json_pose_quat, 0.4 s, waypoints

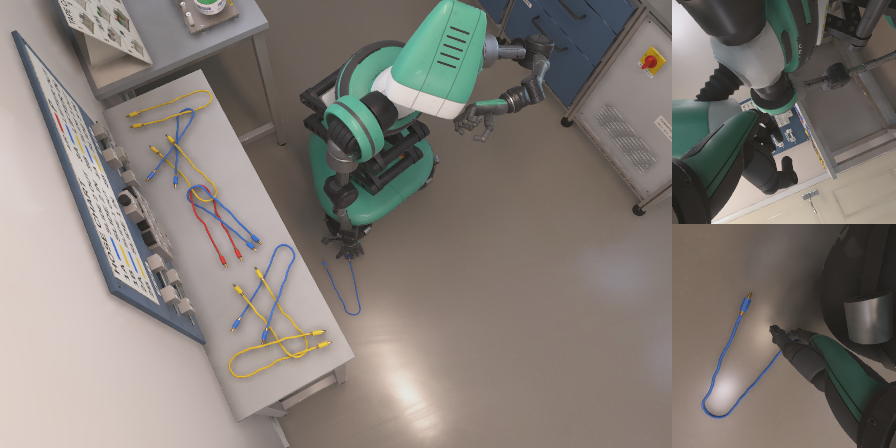R 267 -306 71, 69 -31 -65, -56 34 -76, 22, tips 68 88 86, 31 123 114, 6 128 122, -20 123 115, -43 101 103. L 385 18 910, 35 -89 -30, 93 37 0, 14, tips 18 -26 106, 17 -68 108, 6 -43 74, -10 -40 66, -21 -39 60. Base. Camera 751 -737 2209, -29 22 -93, 64 77 -2
{"right": {"position": [0.267, -0.306, 0.071], "rotation": [0.239, -0.462, 0.783, -0.342], "gripper": 0.022, "thumb": [0.068, 0.088, 0.086], "index": [0.031, 0.123, 0.114], "middle": [0.006, 0.128, 0.122], "ring": [-0.020, 0.123, 0.115], "little": [-0.043, 0.101, 0.103]}, "left": {"position": [0.385, 0.018, 0.910], "rotation": [0.490, 0.451, 0.667, -0.333], "gripper": 0.014, "thumb": [0.018, -0.026, 0.106], "index": [0.017, -0.068, 0.108], "middle": [0.006, -0.043, 0.074], "ring": [-0.010, -0.040, 0.066], "little": [-0.021, -0.039, 0.060]}, "base": [0.000, 0.000, 0.000]}

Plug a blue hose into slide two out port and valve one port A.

{"right": {"position": [0.265, -0.306, 0.067], "rotation": [0.236, -0.464, 0.781, -0.344], "gripper": 0.025, "thumb": [0.069, 0.088, 0.086], "index": [0.031, 0.122, 0.115], "middle": [0.005, 0.133, 0.119], "little": [-0.044, 0.103, 0.101]}, "left": {"position": [0.385, 0.018, 0.909], "little": [-0.021, -0.039, 0.059]}}
